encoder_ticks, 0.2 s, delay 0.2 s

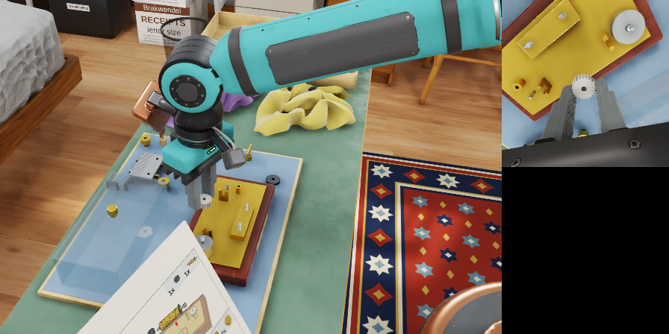R joints -12 9 102 0 69 28, 714 143 86, 1 0 -100, 27 96 0, 24. Camera 429 680 662, 27 -71 -65, -93 -37 2
1908,2148,3208,2048,2829,2364,24

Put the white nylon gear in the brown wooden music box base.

1972,2129,3235,2047,2827,2470,18
